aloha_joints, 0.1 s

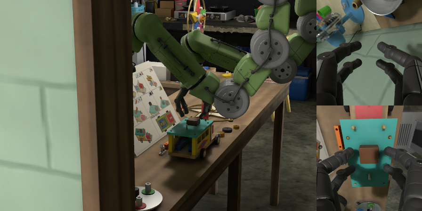R joints -17 -20 42 90 59 -146 -105, 404 -100 147, 0 0 -100, -100 -1 0, 51, tips 19 -33 146, 18 34 146, -18 35 146, -18 -36 146. L joints 16 0 22 114 144 110 100, 574 338 320, 68 20 -71, -68 54 -50, 27, tips 18 21 146, 18 -22 147, -18 -22 147, -18 21 147. Torso joints 832. Base. Camera -210 1567 677, 40 -88 -27, -91 -41 -1
[0.272, -0.003, 0.378, 1.989, 2.511, 1.919, 1.737, 0.21, 0.018, 0.021, 0.146, 0.018, -0.022, 0.147, -0.018, -0.022, 0.147, -0.018, 0.021, 0.147, -0.293, -0.350, 0.741, 1.563, 1.024, -2.549, -1.835, 0.40, 0.019, -0.033, 0.146, 0.018, 0.034, 0.146, -0.018, 0.035, 0.146, -0.018, -0.036, 0.146, 0.832, 0.000, 0.000, 0.000]

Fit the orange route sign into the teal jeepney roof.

[0.272, -0.011, 0.391, 1.980, 2.512, 1.915, 1.739, 0.21, 0.018, 0.021, 0.146, 0.018, -0.021, 0.147, -0.018, -0.021, 0.147, -0.018, 0.022, 0.147, -0.291, -0.347, 0.763, 1.574, 1.098, -2.639, -1.764, 0.41, 0.019, -0.034, 0.147, 0.018, 0.034, 0.146, -0.018, 0.035, 0.146, -0.018, -0.035, 0.146, 0.832, 0.000, 0.000, 0.000]
